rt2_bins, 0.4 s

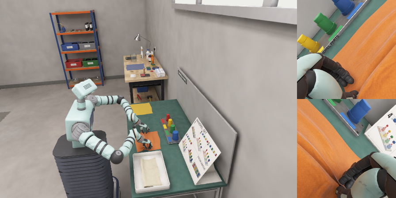R 543 -110 11, 2 0 -100, 100 0 2, 3, tips 14 33 102, 17 48 104, 4 51 104. L 540 113 12, 3 0 -100, -100 0 -3, 16, tips 13 -28 103, 18 -54 105, 3 -60 105. Base. Camera 453 -1402 1131, 8 89 -45, 99 -11 -4

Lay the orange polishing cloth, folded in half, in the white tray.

0 128 128 131 128 128 128 255 128 130 127 128 127 127 128 126 127 128 128 133 129 129 128 192 128 128 128 128 128 128 128 128 128 128 128 128
